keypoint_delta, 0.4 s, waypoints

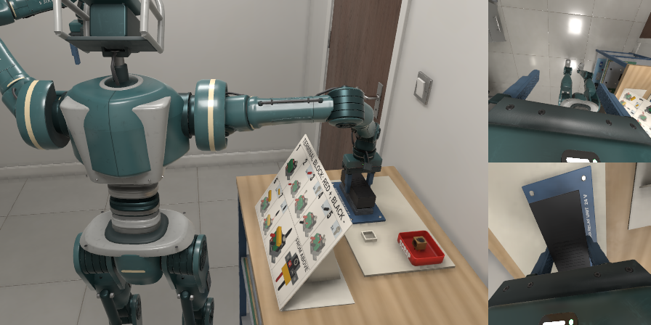R 365 820 1156, -1 100 1, -99 0 -13, 57. L -465 455 1337, 0 100 0, 100 0 -2, 110. Base. Camera 887, 0 53 85, 100 0 0

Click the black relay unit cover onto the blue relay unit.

R500503500491500499510501502 L500500500 B500500500
